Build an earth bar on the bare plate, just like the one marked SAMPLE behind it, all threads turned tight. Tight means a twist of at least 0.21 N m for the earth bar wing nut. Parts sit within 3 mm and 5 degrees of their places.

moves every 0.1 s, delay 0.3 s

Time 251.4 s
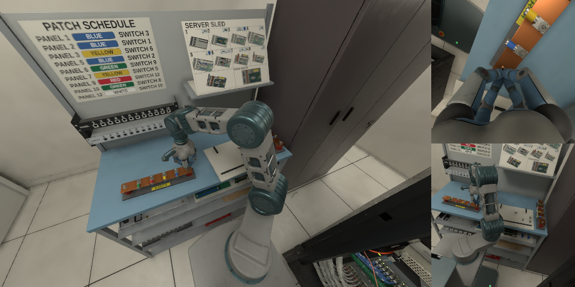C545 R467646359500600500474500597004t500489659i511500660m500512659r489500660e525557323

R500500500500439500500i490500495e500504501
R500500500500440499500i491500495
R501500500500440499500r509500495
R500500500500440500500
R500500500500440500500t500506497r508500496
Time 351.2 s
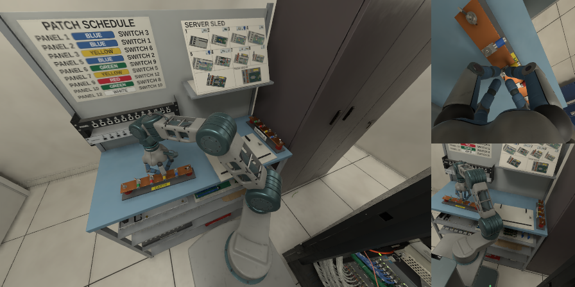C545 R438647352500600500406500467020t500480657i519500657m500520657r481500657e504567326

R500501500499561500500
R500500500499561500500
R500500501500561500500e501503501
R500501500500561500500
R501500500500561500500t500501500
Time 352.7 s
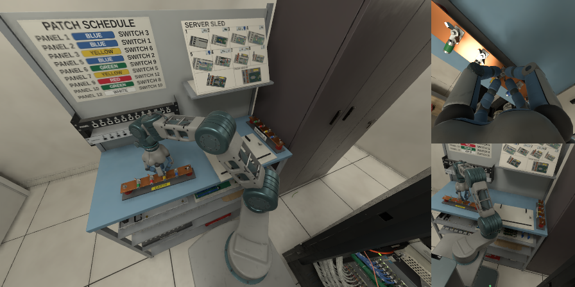C545 R437647352500600500599500513021t500480658i519500657m500520658r481500657e503566327

R500497500t500499500m500501500e503508500
Rm500501500
hold
hold
R500500500500475500500
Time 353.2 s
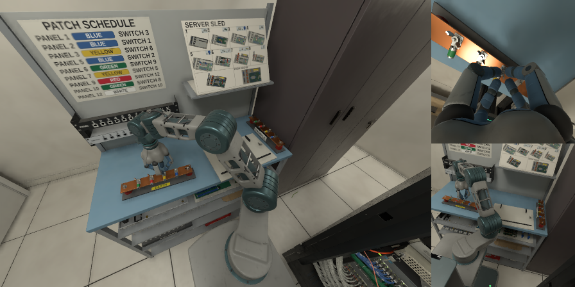C545 R438644352500600500598500522018t500482657i519500657m500519657r481500657e504567326

R501499500500450500500
R500499500500440500500
R500500500500439500500
R500500500500439500500e501502500
R500500500500439500500
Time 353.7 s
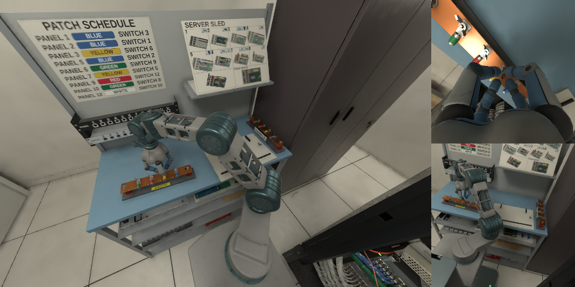C545 R438644352500600500577500563020t500481657i519500657m500519657r481500657e504567326

R500500500500439500500
R500500500500439500500
R500500500500439500500e501502501
R500500500500439500500
R500500500500440500500
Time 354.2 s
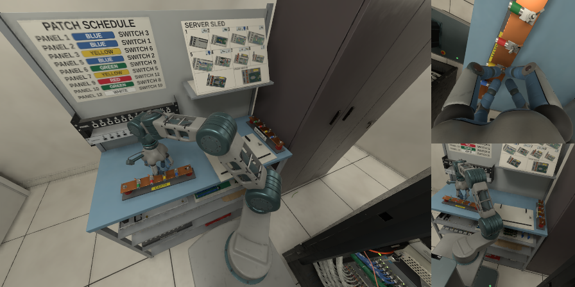C545 R438644352500600500476500597020t500481657i519500657m500519657r481500657e504567326

R500500500500439500500
R500500500500439500500
R500500500500439500500e500502501
R500500500500439500500
R500500500500439500500
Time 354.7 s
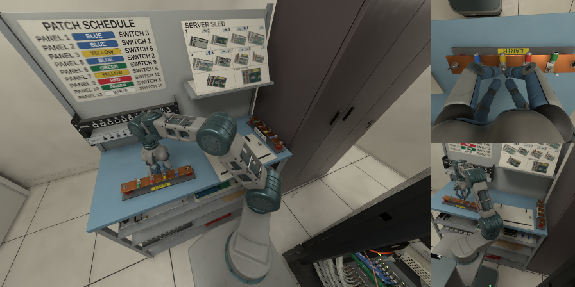C545 R438644352500600500405500532020t500481657i519500657m500519657r481500657e504567326

R500500500500439500500
R500500500501439500500
R500499500501440500500e500502499
R500501499500442500500
R500507500500457500500
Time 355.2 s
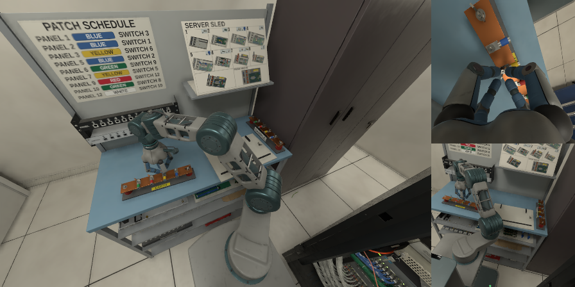C545 R438645352500600499430500428020t500481657i519500657m500519657r481500657e504567327

R500511500500478500500
R500508500500513500500
R500503500500544500500
R500501500500558500500i501500500
R500501500500561500500i501500501
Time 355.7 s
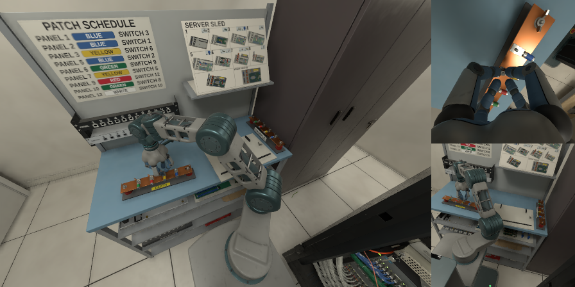C545 R438647352500600500507500400020t500481657i519500657m500519657r481500657e504568326

R500500500500561500500
R500500500500561500500
R500501500500561500500
R500501501500561500500
R501500501500561500500e502508501
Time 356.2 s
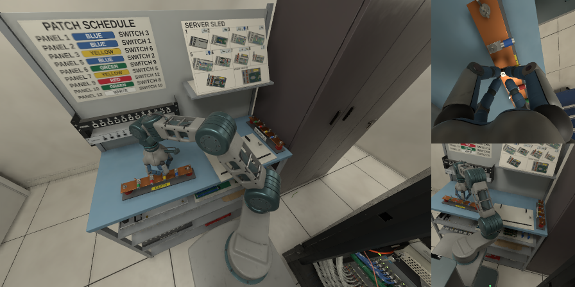C545 R437647352500600500422500437020t500481657i520500657m500519657r480500657e503567326

R500500500500561500500r500500501
R501500500500561500500
R500501500499561500500
R500501500500561500500i499500499r501500500e501502501
R500501500500561500500
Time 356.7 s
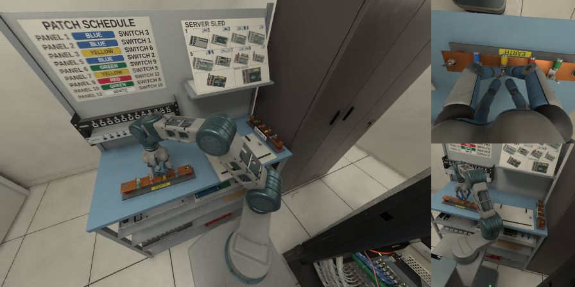C545 R437647352500600500415500553020t500481657i521500658m500519657r480500658e503568326

R500501500500561500500i498500499
R500501501500561500500r502500499
R500500501500561500500
R500500500500561500500
R500500500500561500500i497500499
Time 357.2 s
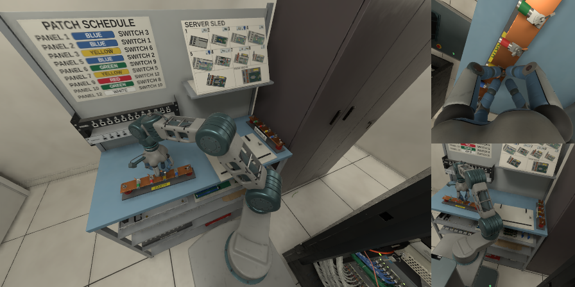C545 R437647352500600500500500600020t500481657i521500658m500519657r480500658e503568326

R500500500500561500500
R500500500500561500500
R500499500501554500500e503505499
R500494500501519500500
R501490500500479500500
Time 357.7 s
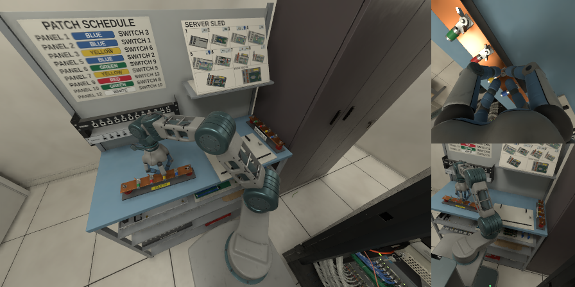C545 R438647352500600500590500544020t500481657i520500658m500519657r480500658e503567327

R500492500500453500500i499500500
R500497500500443500500i501500500r499500500
R500499500500440500500r499500500e501502501
R500500500500439500500
R500500500500439500500
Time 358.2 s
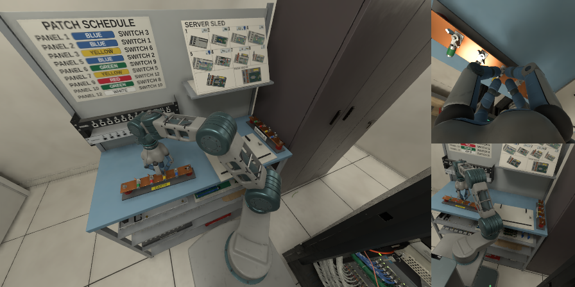C545 R438644352500600500594500535020t500481657i518500657m500519657r481500657e504567326

R500500500500439500500
R500500500500439500500
R500500500500439500500e500502501
R500500500500439500500
R500500500500439499500
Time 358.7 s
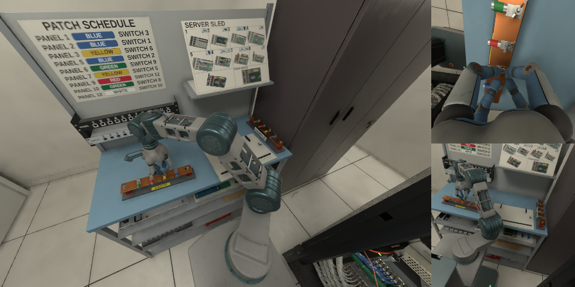C545 R438644352500600500510500600020t500481657i519500657m500519657r480500657e504567326

R500500500500439500500
R500500500500439500500e500502501
R501500500500439500500
R500500500500439500500
R499500500500439500500
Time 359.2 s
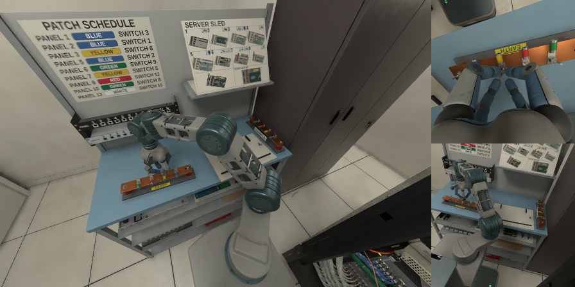C545 R438644352500600500409500542020t500481657i519500657m500519657r480500657e504567326

R500500500500440500500
R500500500500440500500
R500500500501439500500e500502499
R500500500501439500500
R501501499500442500500
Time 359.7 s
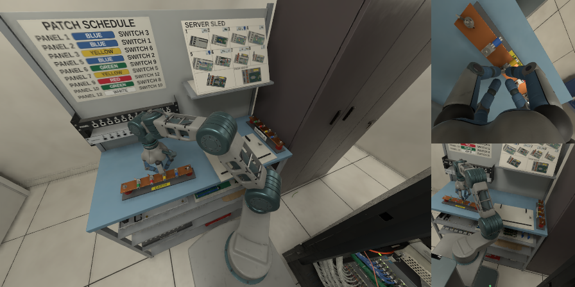C545 R438644352500600499416500446020t500481657i519500657m500519657r480500657e504567327

R500506500500457500500
R500511500500474500500
R500508500500488500500
R500503500
hold
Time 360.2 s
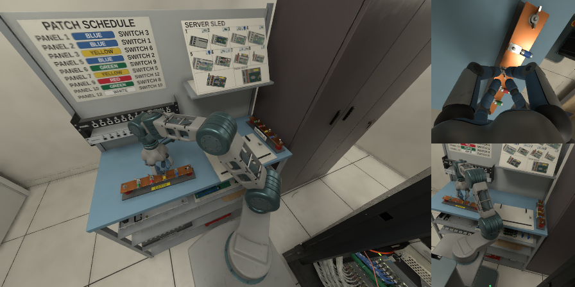C545 R438645352500600500502500400020t500481657i519500657m500519657r480500657e504567326

R500500500500500500500
hold
R500500500500504500500
R500500500500525500500
R500500500500548500500
R500500500500559500500
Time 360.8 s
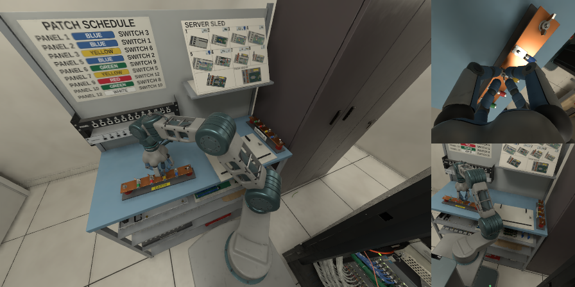C545 R438647352500600500513500401020t500481657i519500657m500520657r480500657e503568327

R500500500500560500500t500500501
R500500500500561500500
R500500500500561500500
R500500500500561500500m500499500
R500500500500561500500
